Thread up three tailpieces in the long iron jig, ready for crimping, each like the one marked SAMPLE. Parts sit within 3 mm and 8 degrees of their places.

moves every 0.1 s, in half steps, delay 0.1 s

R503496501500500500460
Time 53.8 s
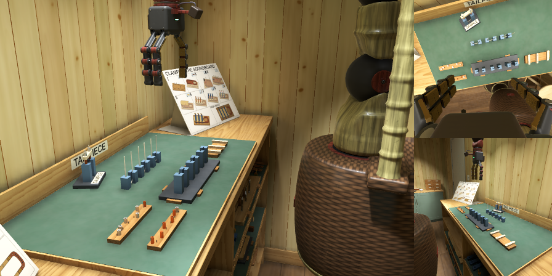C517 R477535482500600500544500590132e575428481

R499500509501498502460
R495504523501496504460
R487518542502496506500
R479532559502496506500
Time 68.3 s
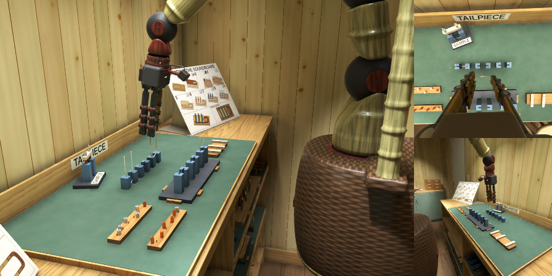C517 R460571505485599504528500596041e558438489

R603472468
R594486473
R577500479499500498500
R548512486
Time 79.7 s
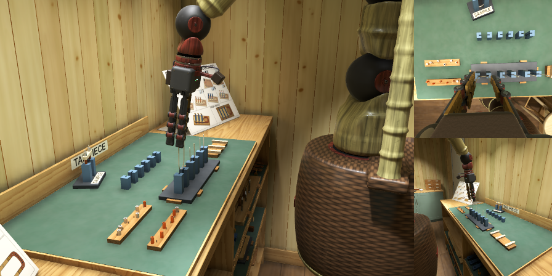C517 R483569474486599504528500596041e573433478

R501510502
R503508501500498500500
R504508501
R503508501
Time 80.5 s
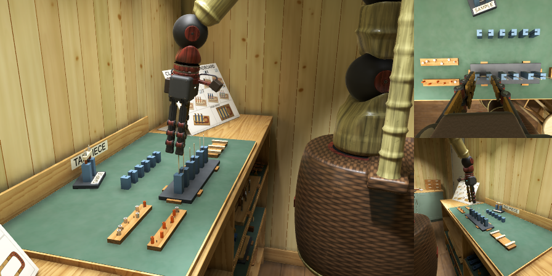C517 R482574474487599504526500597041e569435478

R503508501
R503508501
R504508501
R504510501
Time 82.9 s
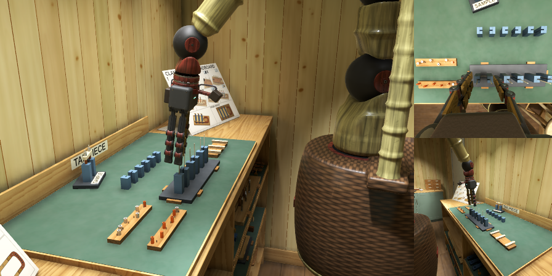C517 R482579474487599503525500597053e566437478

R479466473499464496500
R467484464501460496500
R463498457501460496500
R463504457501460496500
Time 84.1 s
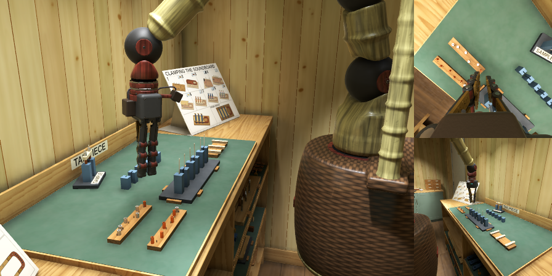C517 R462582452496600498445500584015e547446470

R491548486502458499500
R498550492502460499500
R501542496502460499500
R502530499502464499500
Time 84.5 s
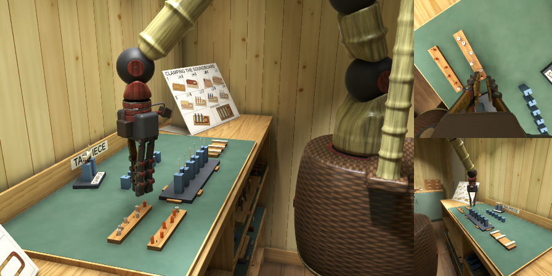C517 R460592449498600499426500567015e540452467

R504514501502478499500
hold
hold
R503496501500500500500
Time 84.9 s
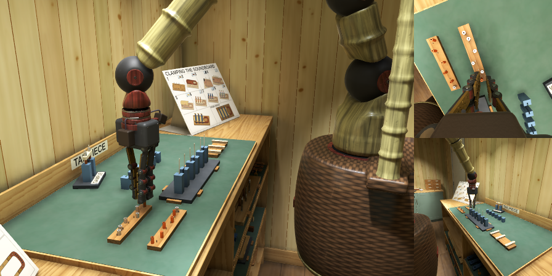C517 R461596449500600500416500554015e537455466

hold
hold
hold
hold
hold
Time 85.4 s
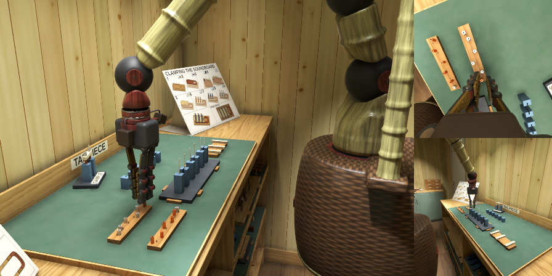C517 R460596449500600500415500553015e537455466

R506504498
R508512498
R508518498
R504514499
R503508501
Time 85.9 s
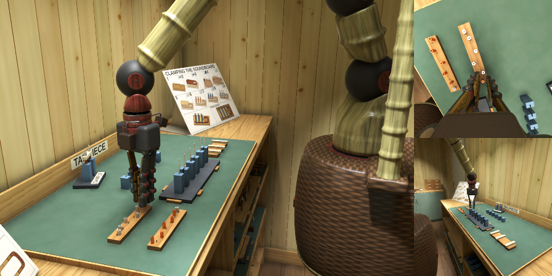C517 R461598449500600500416500554015e536456465

R503500501
hold
R504496501500500500485
hold
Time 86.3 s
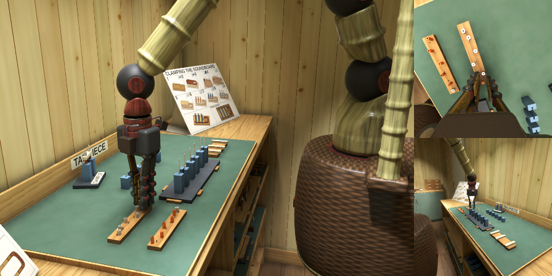C517 R461600449500600500416500554015e536457465

hold
hold
hold
hold
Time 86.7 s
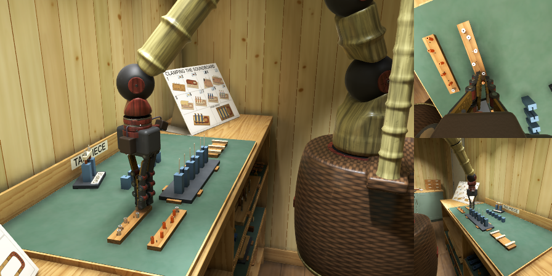C517 R461600449500600500416500554007e535457465

hold
hold
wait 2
R503482501
R503468501501502502500
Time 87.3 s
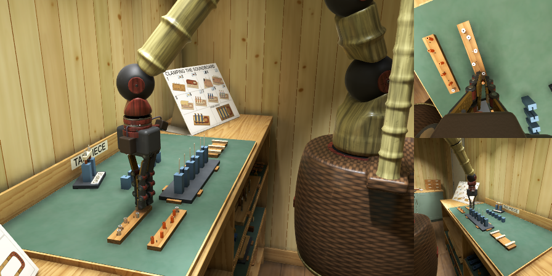C517 R461600449500600500416500554006e535457465

R503454503501516502500
R509450508500530500500
R513448513499538498500
R516452516499540498500
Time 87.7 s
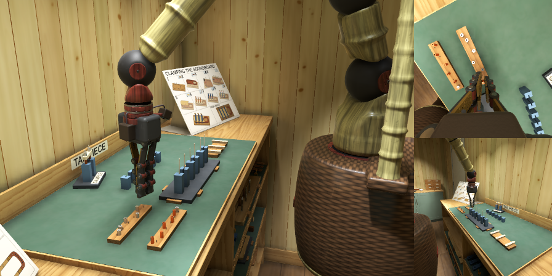C517 R462592449499600500424499564006e539453466

R519456519500540500500
R520458523500542500500
R525458525500542500500
R525460525500542500500
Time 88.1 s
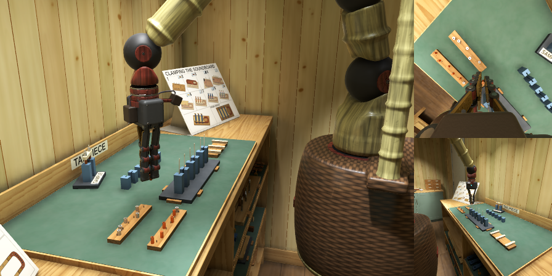C517 R465583453499600500445500584006e545447469

R528462527500540500500
R528464527499540498500
R528464529499540498500
R528464529500542500500
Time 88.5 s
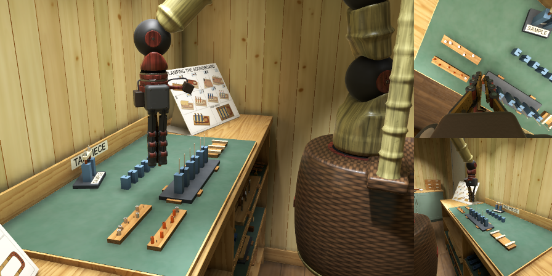C517 R470576459499600500471500596006e552442472

R530466532500542500500
R532472534500540500500
R534480533499540498500
R533492531501540497500
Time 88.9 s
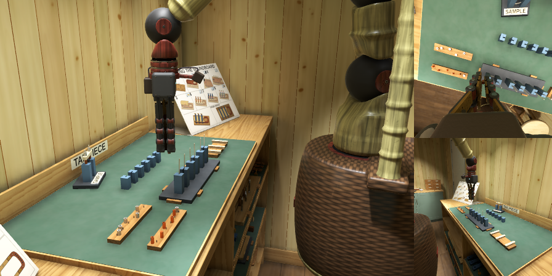C517 R476571465499600499500501600006e559438475

R525506524501540497500
R513516513500536500500
R506512504500524500500
R503504503
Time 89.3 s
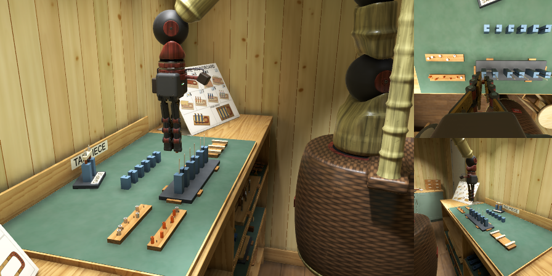C517 R480573469500600500526500596006e562437477

hold
hold
hold
hold
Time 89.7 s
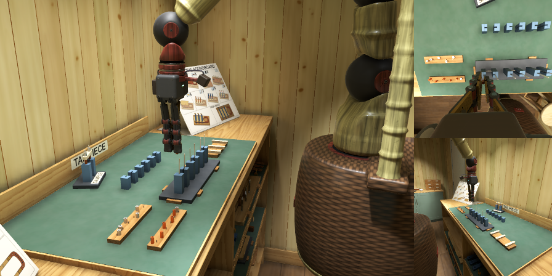C517 R480573469500600500528500596006e562437477

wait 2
R504498501
R509502501
R511504503
R509506503
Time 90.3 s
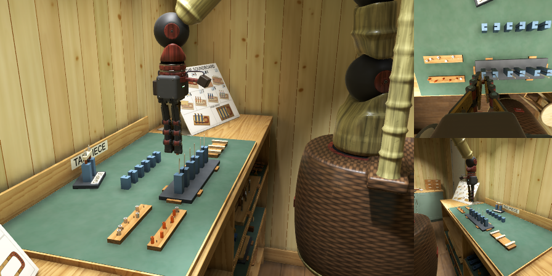C517 R480573469500600500528500596006e562437477

R505506503
R503510503
R503510501
R503510501
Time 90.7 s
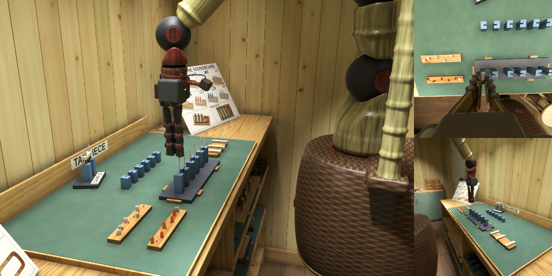C517 R481576470500600500528500596006e561438477

R504508501
R504508501
R503508501
R502508499
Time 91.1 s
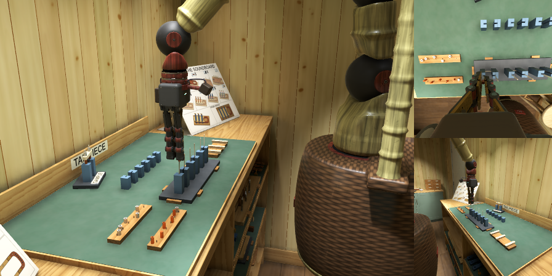C517 R481578470500600500528500596006e560439477

R500508500
R502510499
R503510501
R503510501
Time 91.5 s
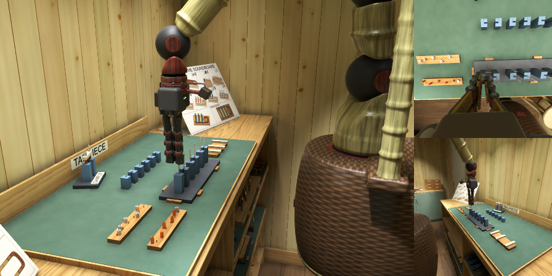C517 R481581469500600500528500596006e558440477

R503508501
R503508501
R503508501
R503508501
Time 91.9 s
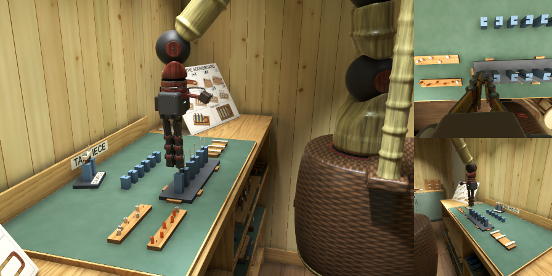C517 R481583469500600500528500596006e557441476

R502508499
R502508499
R502510499
R503506501
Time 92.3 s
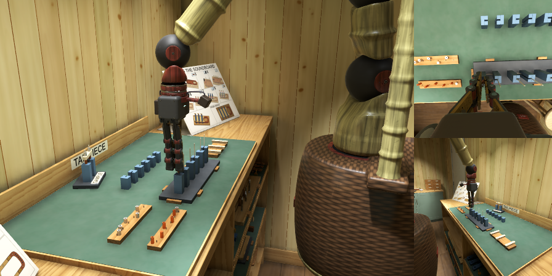C517 R480586469500600500528500596006e555442476

R503502501500500500510
R503498501500500500509
hold
hold
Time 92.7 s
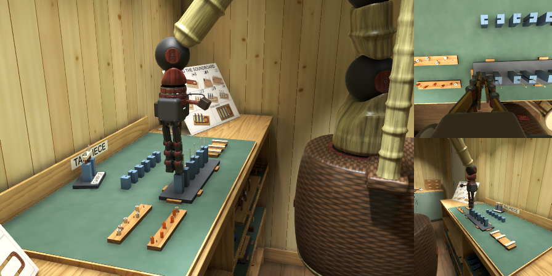C517 R480587469500600500528500596008e554442476

hold
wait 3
R504480501
R504462501
R504442499501492502500
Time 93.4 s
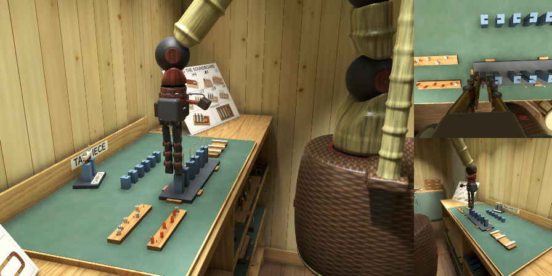C517 R480586469500600500528500596015e555442476

R503438491500484500500
R500448460500478500500
R498474429500474500500
R500502403500470500500
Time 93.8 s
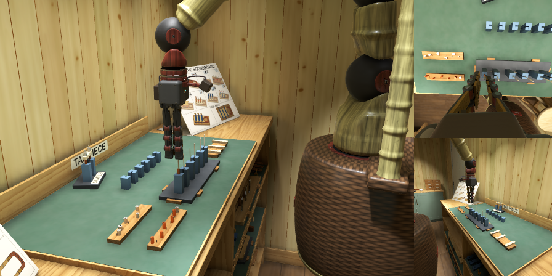C517 R480575466500600500519500598015e561438476

R499524395500470500500
R499546401500470500500
R500564418498470501500
R502574447498470501500
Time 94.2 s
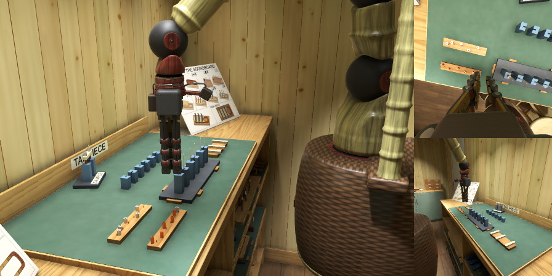C517 R480578448500600501501499600015e557441467

R501572472498470501500
R503556491498470501500
R503538497498472501500
R504516501498482501500
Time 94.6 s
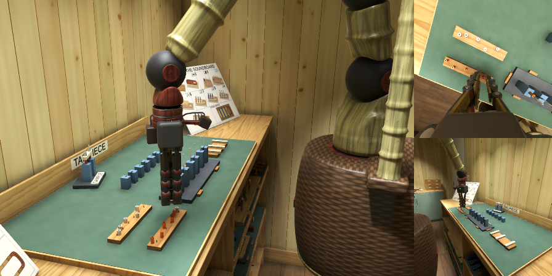C517 R479594438500600501477499597015e549448461

hold
R503496501
hold
hold
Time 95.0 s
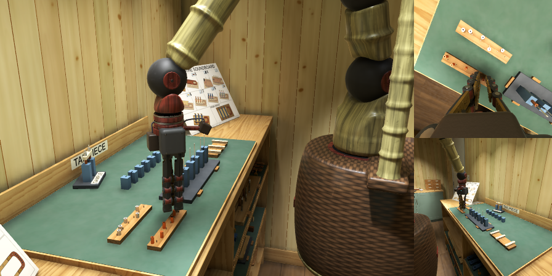C517 R480596438500600500469500595015e548449461

hold
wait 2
R503504501
R501512502
R501516502
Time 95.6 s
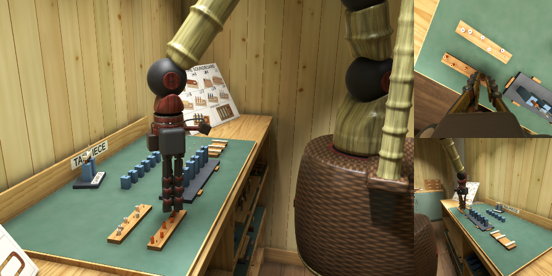C517 R479597438500600500470500595015e547450461

R502514499
hold
R504500501
hold
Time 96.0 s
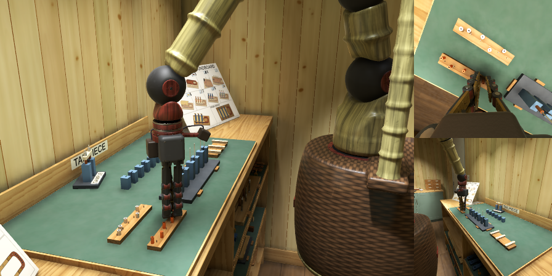C517 R479600438500600500470500595015e545451460

R503496501501500502485
R503496501
R503498501
hold
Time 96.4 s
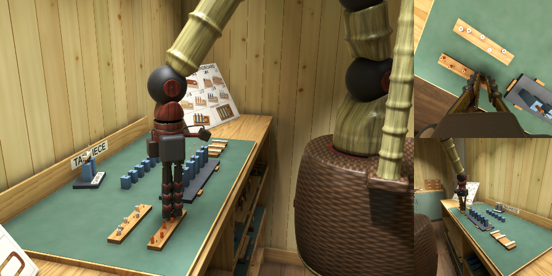C517 R479600438499600500470500595015e546451460

hold
hold
hold
hold
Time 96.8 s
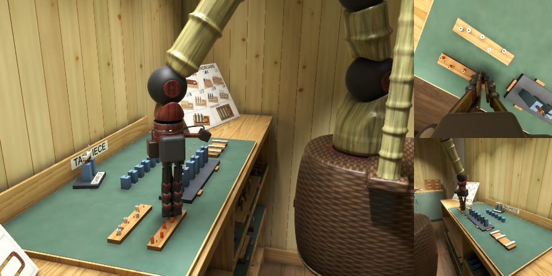C517 R479600438499600500470499595007e546451460

hold
hold
R503480501
R503460503500502500500
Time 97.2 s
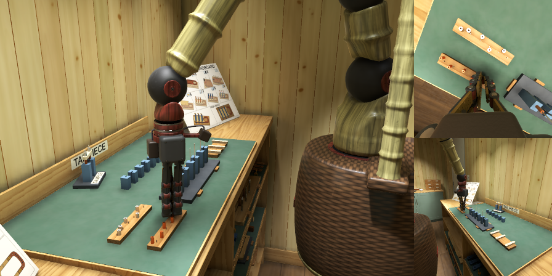C517 R479600438499600500470499595006e546451460

R504432513500512500500
R507416529500520500500
R507408553498526501500
R510416575499528498500
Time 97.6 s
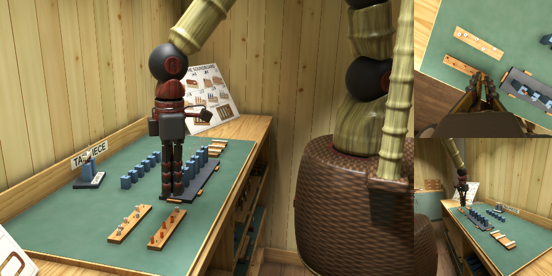C517 R480587442499600500479500598006e552445463

R508426590499530498500
R509434598501530497500
R511444604502528499500
R511456604502528499500
